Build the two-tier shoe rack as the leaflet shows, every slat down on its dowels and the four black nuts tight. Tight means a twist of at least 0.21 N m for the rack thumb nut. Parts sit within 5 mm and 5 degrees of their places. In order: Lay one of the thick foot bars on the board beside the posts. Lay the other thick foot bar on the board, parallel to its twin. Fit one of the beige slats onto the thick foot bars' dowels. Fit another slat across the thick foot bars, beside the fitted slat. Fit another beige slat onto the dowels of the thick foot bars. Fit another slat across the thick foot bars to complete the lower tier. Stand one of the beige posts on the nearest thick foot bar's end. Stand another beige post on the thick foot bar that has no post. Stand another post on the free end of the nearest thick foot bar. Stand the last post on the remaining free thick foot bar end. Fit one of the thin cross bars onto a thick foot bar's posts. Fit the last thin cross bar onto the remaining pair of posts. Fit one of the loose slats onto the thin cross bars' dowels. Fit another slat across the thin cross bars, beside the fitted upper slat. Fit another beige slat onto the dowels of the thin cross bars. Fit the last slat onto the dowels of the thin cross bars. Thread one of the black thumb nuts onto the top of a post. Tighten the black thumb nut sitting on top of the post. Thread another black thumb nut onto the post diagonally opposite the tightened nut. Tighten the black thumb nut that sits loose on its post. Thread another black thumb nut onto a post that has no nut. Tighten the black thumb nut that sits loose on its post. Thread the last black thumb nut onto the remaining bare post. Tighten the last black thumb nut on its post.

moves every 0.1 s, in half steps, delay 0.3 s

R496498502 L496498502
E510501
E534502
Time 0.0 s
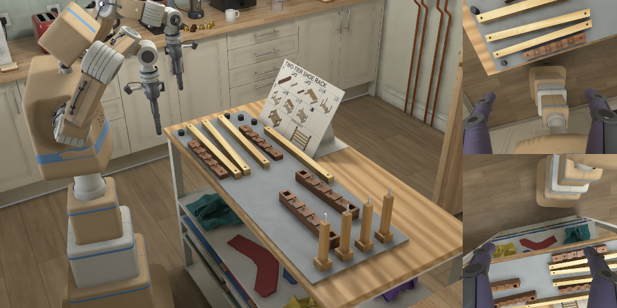C532 R430697636500600500477500597126t500426646i500574647e408623583 L441695713500600500523500403126t500575646i500426647e385627733

E568505
E601507
E624509
E629509
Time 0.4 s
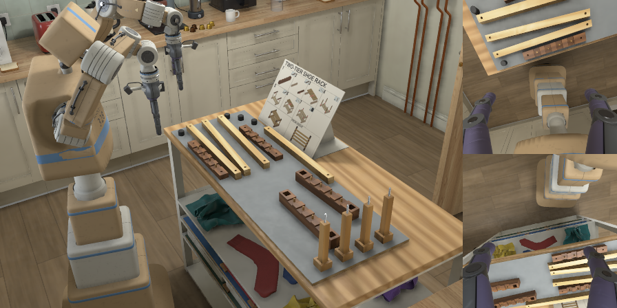C532 R430697636500600500477500597126t500426646i500574647e409623583 L441694713500600500523500403126t500575646i500426647e385627733

E619508
E592506
E556504
hold
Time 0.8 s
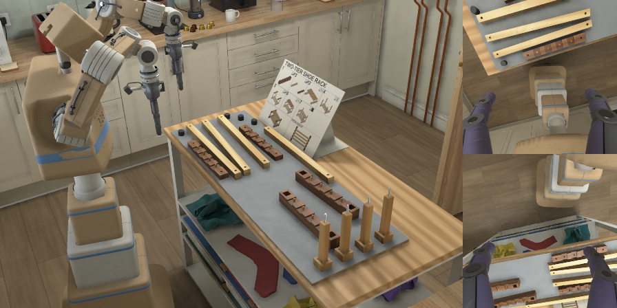C532 R430697636500600500477500597126t500426646i500574647e409623583 L441694713500600500523500403126t500575646i500426647e385627733

hold
hold
hold
hold
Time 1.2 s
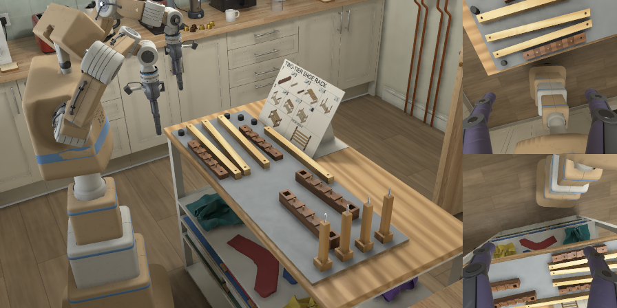C532 R430697636500600500477500597126t500426646i500574647e409623583 L441694714500600500523500403126t500575646i500426647e385627733

hold
L495516512500486500500t500493500i500507500
L491538523500472500500t500488500i500512500
L490566537500454500500t500489500i500512500
L487584550499440498500t500491500i500511500e529534586
L487594556499432498500t500493500i500511500e524540587
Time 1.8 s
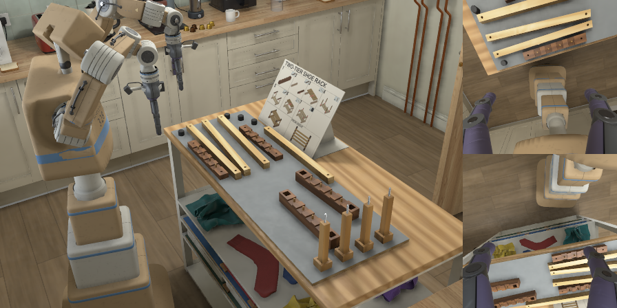C532 R430697636500600500477500597126t500426646i500574647e409623583 L441696714500600500527500404126t500573646i500428647e386628734

L484596555500430500500i500511500
L484596553500430500500t500495500i500511500
L486594551502430499500t500494500i500511500
L486596554502428499500t500492500i500511500
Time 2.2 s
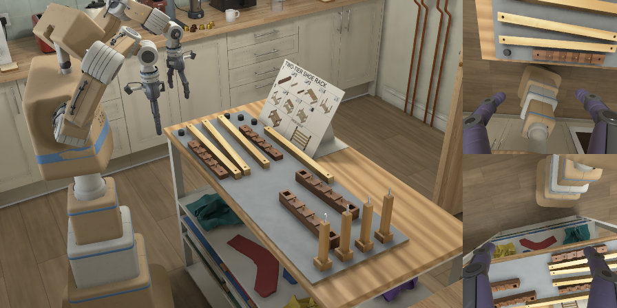C532 R430697636500600500477500597126t500426646i500574647e409623583 L440713724500600500562500422099t500559646i500443647e391634751

L486596554500428500500t500492500i500511500
L486596554500430500500t500492500i500511500
L487594553502432499500t500492500i500505500
L487594553502430499500t500492500i500505500
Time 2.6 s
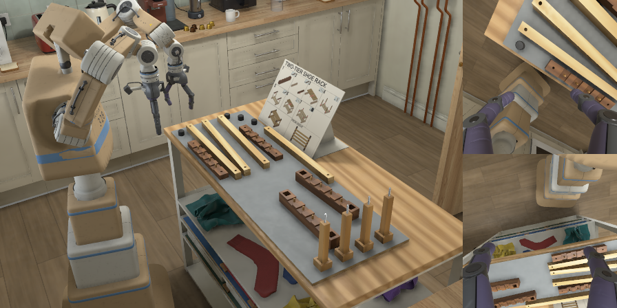C532 R430697636500600500477500597126t500426646i500574647e408623583 L437734735500600500593500463079t500552646i500456647e395647766

L486590551502432499500t500493500
L488572542500446497500t500498499i500506499
L491552529499462498500t500486497i500522494
L495526515500480500500t500496499i500506499
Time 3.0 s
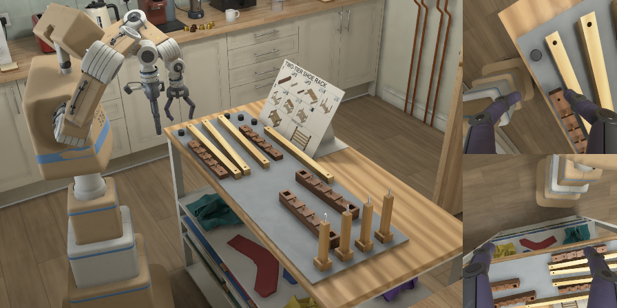C532 R430697636500600500477500597126t500426646i500574647e408623583 L435754746499600500599501513060t500542646i500465647e396661776

Lt500484497i500517495
L499496498502500499500t500503502i500488503
L499496498
Lt500507502
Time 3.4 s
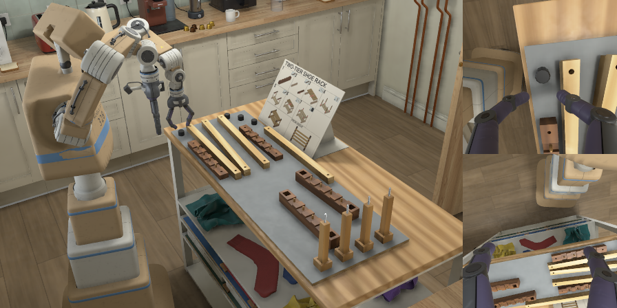C532 R430697636500600500477500597126t500426646i500574647e408623583 L433766753499600500591501542035t500531645i500479644e396670781

R497496500 L499496498
R499484498e528506502 L499484498e500508506
R499468498e549504503 L499466498e498506510
R499454498e542488506 L497452500e498496510
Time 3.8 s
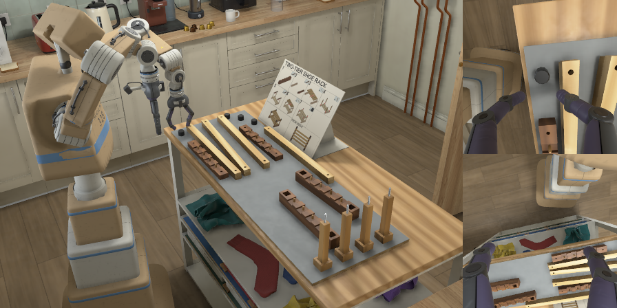C532 R430697636500600500477500597126t500426646i500574647e408623583 L434766753500600500591500542047t500533646i500469647e396670781

R497446500e518468509 L497446500e498490507
R496448498e504458507 L496448498e498488504
R496456498e502458506 L496456498e501490502
R496470498e508464503 L497468500e502494499
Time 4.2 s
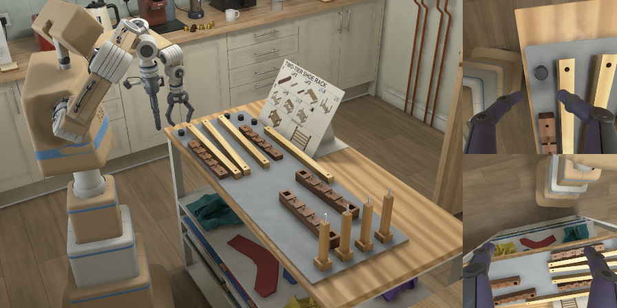C532 R430691636500600500477500597126t500426646i500574647e415623583 L434761753500600500591500542049t500533646i500468647e395670783

R497486500e510480502 Le502506499
hold
hold
hold
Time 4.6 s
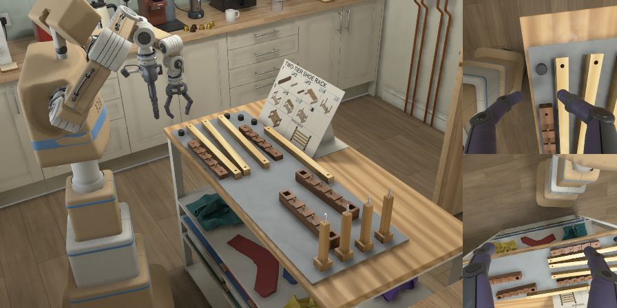C532 R430682636500600500477500597126t500426646i500574647e415614583 L433752753500600500591500542049t500533646i500468647e394668784

hold
B501499499
B504494493
B511484484
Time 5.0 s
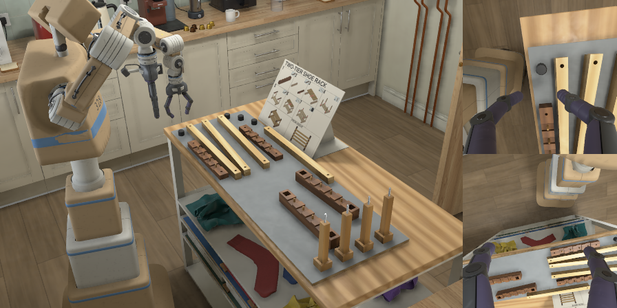C532 R430682636500600500477500597126t500426646i500574647e416614583 L434752753500600500591500542049t500533646i500468647e394669784

B518473473
B525462463
B529455455
B534448448
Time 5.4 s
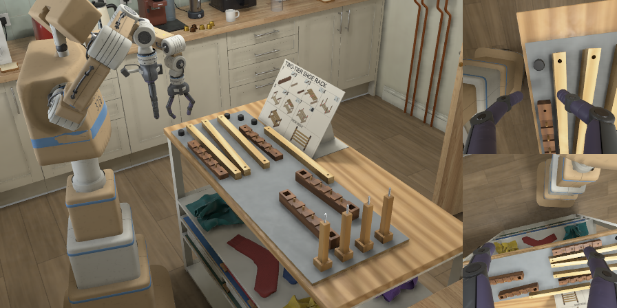C532 R431681633500600499479501598126t500426646i500574647e417614579 L437752750500600500592500540049t500533646i500468647e400669781

B535447446
B534447446
B533447448
B531452453
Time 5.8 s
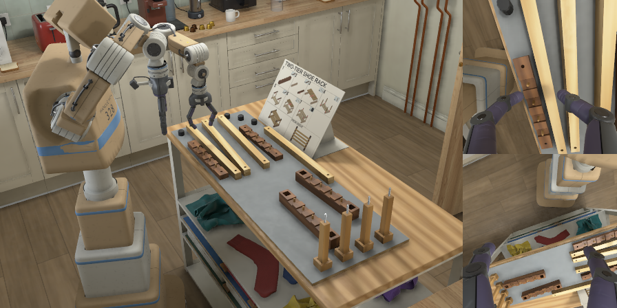C532 R443682606500600500492500600126t500426646i500574647e420614556 L463752721500600500596500528049t500533646i500468647e429669758

B526461461
B520471470
B513481481
B506492491
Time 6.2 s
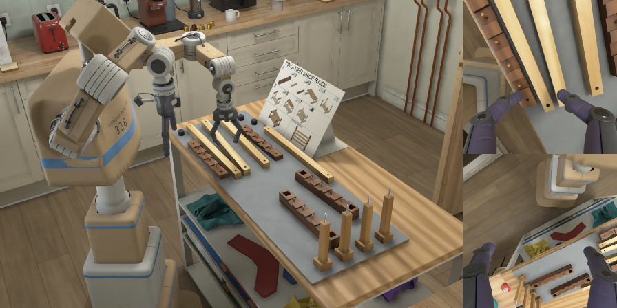C532 R450682575500600500506500600126t500426646i500574647e420613529 L488751686500600500599500513049t500533646i500468647e459669728

B505495494
B509493491
L501498494 B517488484
B523484477
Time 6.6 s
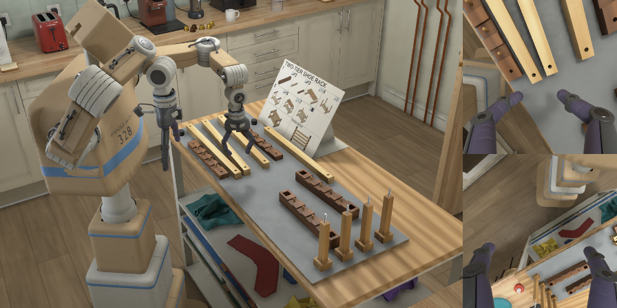C532 R451682562500600500513500599126t500426646i500574647e420613518 L496751670500600500600500507049t500533646i500468647e470669714

B529480471
B534476467
B538472463
B539471460
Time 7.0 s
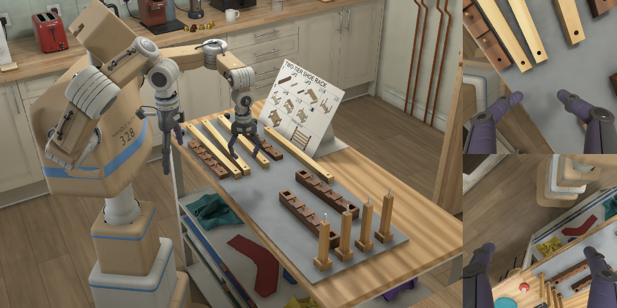C532 R455682554500600500517500599126t500426646i500574647e421614511 L504751660500600500600500503049t500533646i500468647e481669703

B540470459
B542469458
B541470459
B537472462
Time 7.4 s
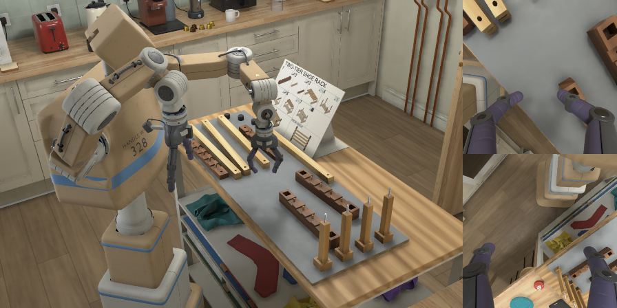C532 R461682534500600500527500596126t500426646i500574647e422614495 L521752634500600500600500492049t500533646i500468647e502669681

B533476467
B529479472
B523483477
B517488483
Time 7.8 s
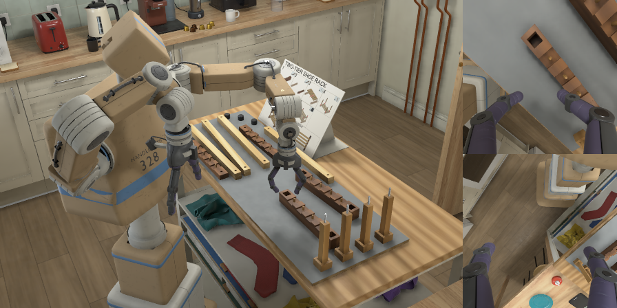C532 R465682511499600500539500592126t500426646i500574647e422613477 L537752603500600500598500480049t500533646i500468647e523669652

B510493490
hold
hold
hold
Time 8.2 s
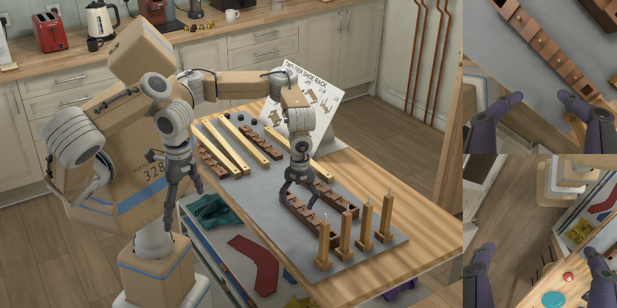C532 R466682497500600500545500589126t500426646i500574647e421613466 L544751584500600501596500474049t500533646i500468647e534669634

hold
hold
hold
hold
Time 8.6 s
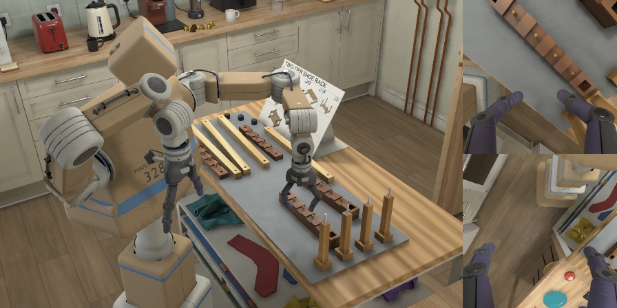C532 R465682497500600500545500589126t500426646i500574647e420613465 L544751583500600500596500473049t500533646i500468647e535669632

hold
L502500511500486500500e502496502
L509506522500470500500e500490512
L517512535500452500500e500486522
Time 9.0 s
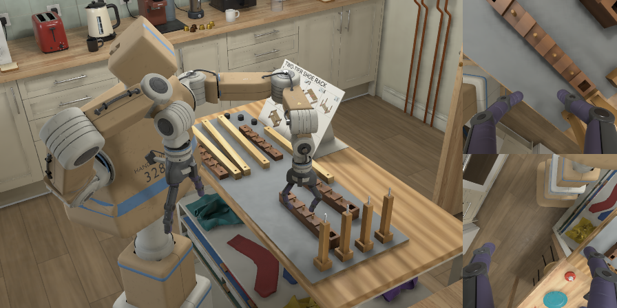C532 R466682496500600500545500589126t500426646i500574647e421613465 L544751583500600500596500473049t500533646i500468647e535669632

L521516546500438500500e501480531
L524518553500430500500e499480532
L524516551498430498500e496482528
L520514542500444498500e498490522
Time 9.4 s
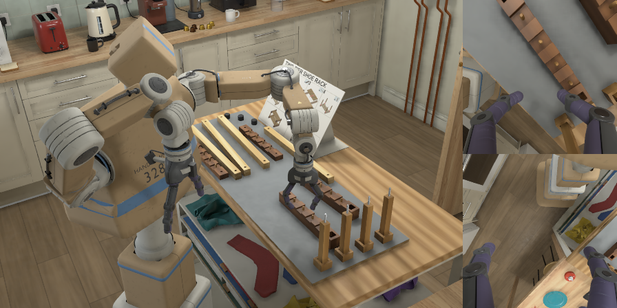C532 R466682496500600500545500589126t500426646i500574647e421614465 L546753587500600500600500492049t500533646i500468647e535667635

L512508528500462500500
L504502513500480500500
hold
hold
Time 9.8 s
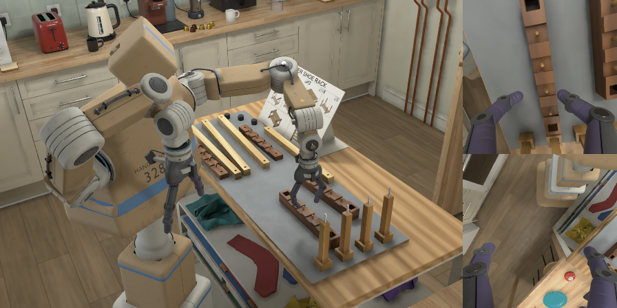C532 R466682497500600500545500589126t500426646i500574647e421614465 L552757597500600500592500539049t500533646i500468647e534664641

hold
hold
L496496499
L494494499
hold
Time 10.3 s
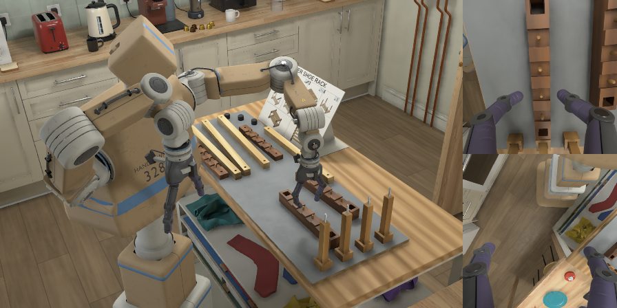C532 R466682496500600500545500589126t500426646i500574647e421613465 L553758598500600500588500547049t500533646i500468647e534664643

hold
hold
L500514502
L499534504
L499556506500498500500
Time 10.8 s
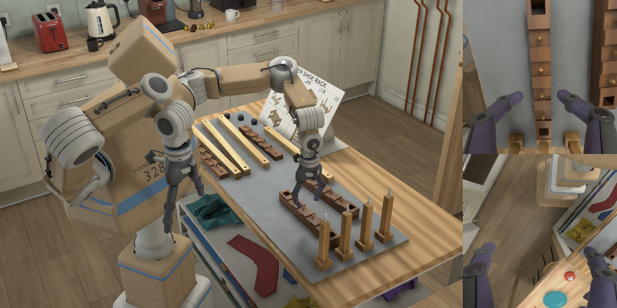C532 R466682496500600500545500589126t500426646i500574647e421613465 L552758598500600500589500547049t500533646i500468647e534664643

L499568504
L497560504
L496538501
L496516499
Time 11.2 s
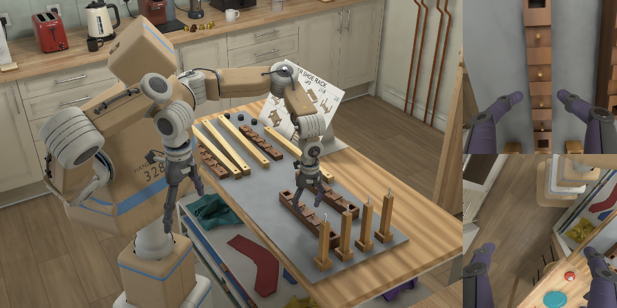C532 R466682496500600500545500589126t500426646i500574647e421613465 L553767599499600500588500547049t500533646i500468647e534668642

L498502500
hold
hold
Lt500495500i500505500
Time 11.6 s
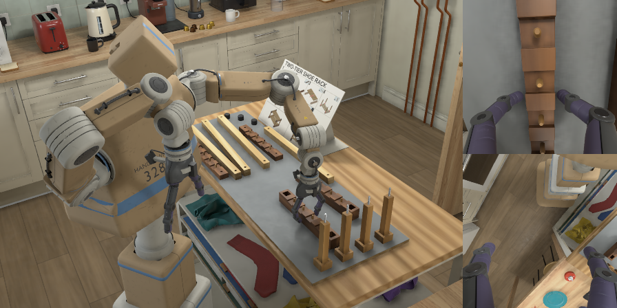C532 R466682497500600500545500589126t500426646i500574647e421613465 L553774599500600500588500547049t500533646i500468647e534674640

hold
Lt500494500i500505500
Lt500494500i500506500
Lt500494500i500506500
Lt500499500i500505500
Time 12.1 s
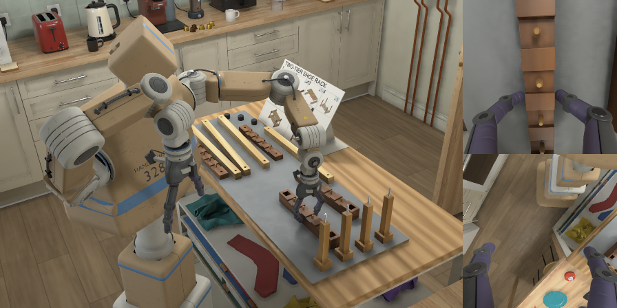C532 R466682496500600500545500589126t500426646i500574647e421613465 L553774599500600500588500547041t500529646i500471647e534674640

Lt500493498i500509497
Lt500480493i500528489
Lt500468485i500542477
Lt500465482i500546472
L496494499i500547472
L496482499t500467483
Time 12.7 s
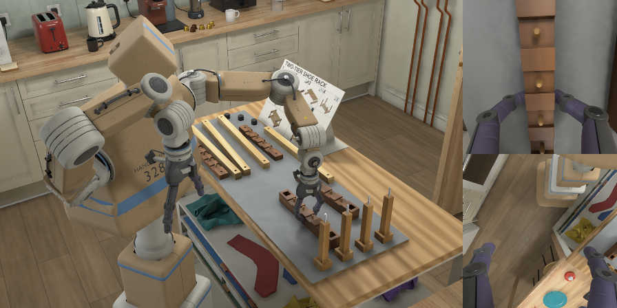C532 R466682496500600500545500589126t500426646i500574647e421613465 L553774599500600500588500547032t500525646i500476646e534674640

L498462498500502498500t500467484
L501434494500510500500
L504412490500520500500
L508392485500530500500
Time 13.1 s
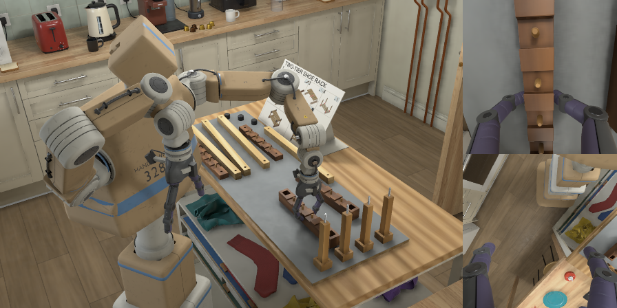C532 R466682497500600500545500589126t500426646i500574647e421613465 L553772599500600500588500547030t500523645i500476646e534674640

L511388482500538500500e496430485
L511386480500542500500e492418476
L512384478502542500500e487416469
L512386478502542500500e481418465
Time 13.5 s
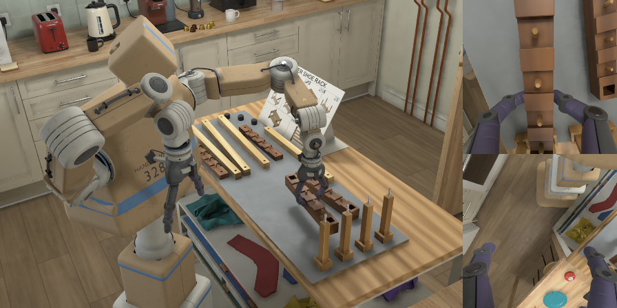C532 R466682497500600500545500589126t500426646i500574647e421613465 L554754597501600500595500532030t500523645i500476646e534664642

L514388476502544500500e476420460
L519412473500556500500e479440452
L522446467500568500500e485466443
L526492462500576500500e494496436
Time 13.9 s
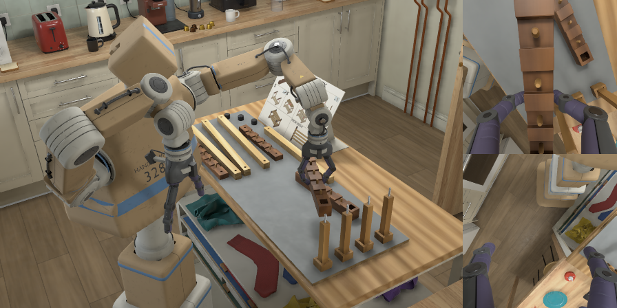C532 R466682497500600500545500589126t500426646i500574647e421613465 L558731592500600500600500501030t500523645i500476646e531647638

L526532462502576500500e502524436
L526554462500580498500e509540435
L526564464500578498500e508552438
L521578469500566498500e511572447
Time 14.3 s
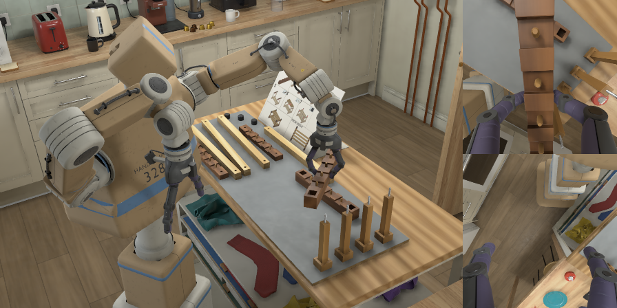C532 R466682496500600500545500589126t500426646i500574647e421614465 L563724585500600500589500454030t500523645i500476646e528638628

L514592476498550498500e511584457
L506602489498528498500e508586473
L500610498e505586479
L496608501e499584480
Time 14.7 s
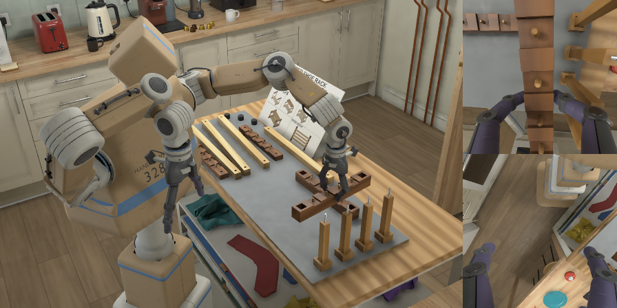C532 R466682496500600500545500589126t500426646i500574647e421613465 L568739578500600501554501416030t500523645i500476646e530649615

L495598503e494584477
L495578503e491572478
L495552503e491550482
L495524503e494526489
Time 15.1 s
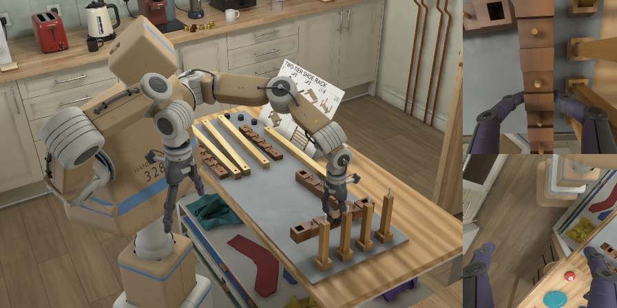C532 R466682496500600500545500589126t500426646i500574647e421613465 L569762577500600500547500412030t500523645i500476646e531666610

Le497508491
L495496503500500500500
hold
hold
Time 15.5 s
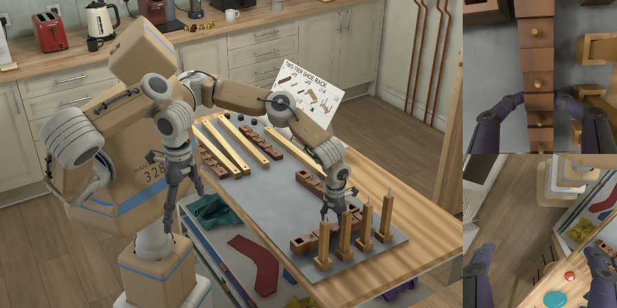C532 R466682496500600500545500589126t500426646i500574647e421613465 L569772577500600500547500412030t500523645i500476646e530676608

hold
hold
L495496503
L493496505
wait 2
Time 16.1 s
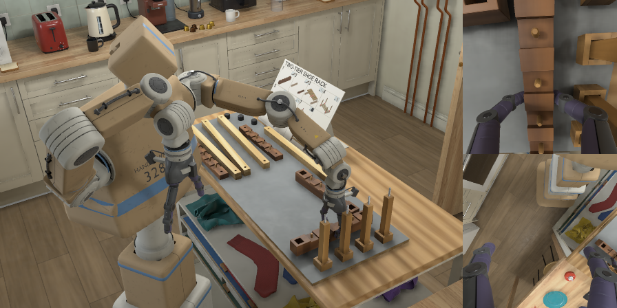C532 R466682496500600500545500589126t500426646i500574647e421613465 L569772577500600500547500412030t500523645i500476646e530677607

hold
L496498501
L496502501
L495506503
L495504503
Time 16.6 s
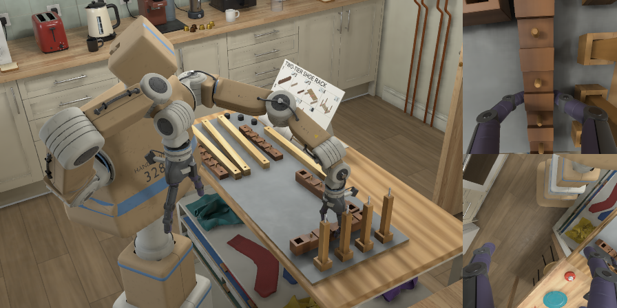C532 R466682496500600500545500589126t500426646i500574647e421613465 L569772577500600500547500412030t500523645i500476646e530676608

L497502504
L496502501
L496500501
hold
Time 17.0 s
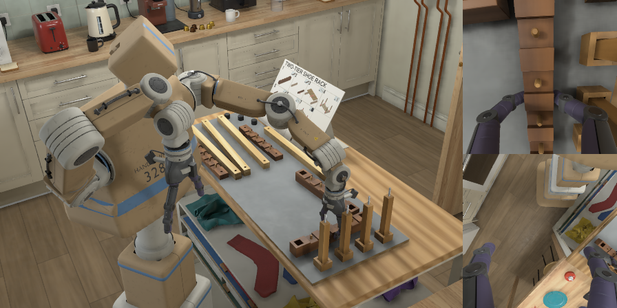C532 R466682496500600500545500589126t500426646i500574647e421613465 L569774577500600500547500412030t500523645i500476646e529678607

hold
L496498501t500475490i500538481
Lt500491497i500514496
Lt500501500i500499500
Lt500503500i500497500
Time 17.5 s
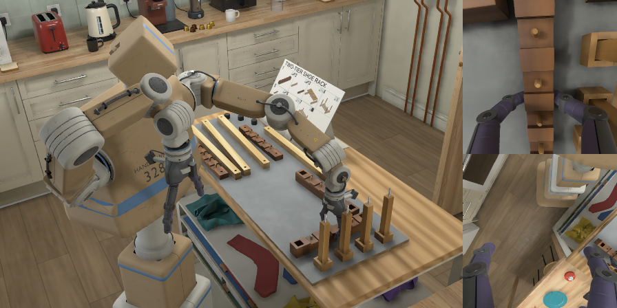C532 R466682496500600500545500589126t500426646i500574647e421613465 L569774577500600500547500412030t500523645i500476646e529679607

Lt500505500i500496500
Lt500509500i500493500
L495498503t500507500i500493500
Li500496500
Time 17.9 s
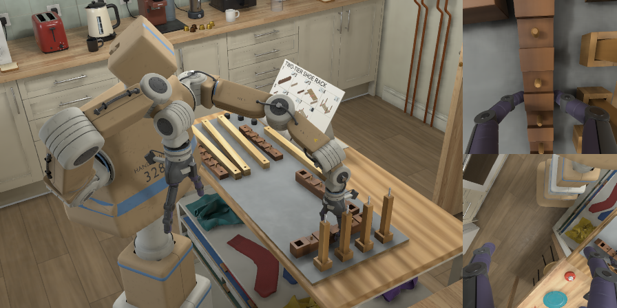C532 R466682496500600500545500589126t500426646i500574647e421613465 L569774577500600500547500412036t500526646i500473647e529679606

L495494503
L495484503
L495468503
L495444503
